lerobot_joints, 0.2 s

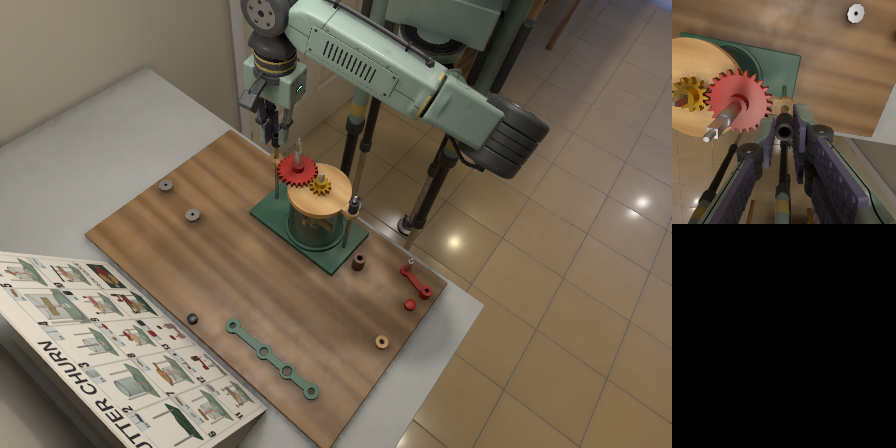R joints -34 114 61 118 -125 -102 93, 516 -193 225, 0 1 -100, -12 -99 0, 15. Torso joints 619. Base. Camera 1025 50 807, -54 -11 -84, -36 93 11
{"j1.pos": -34.0, "j2.pos": 113.7, "j3.pos": 61.1, "j4.pos": 117.8, "j5.pos": -125.3, "j6.pos": -102.0, "j7.pos": 92.9, "grip.pos": 13, "t1.pos": 618.6, "forward.pos": 0.0, "left.pos": 0.0, "turn_left.pos": 0.0}

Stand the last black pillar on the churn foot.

{"j1.pos": -34.0, "j2.pos": 113.2, "j3.pos": 61.5, "j4.pos": 118.4, "j5.pos": -124.9, "j6.pos": -101.7, "j7.pos": 92.7, "grip.pos": 8, "t1.pos": 618.6, "forward.pos": 0.0, "left.pos": 0.0, "turn_left.pos": 0.0}
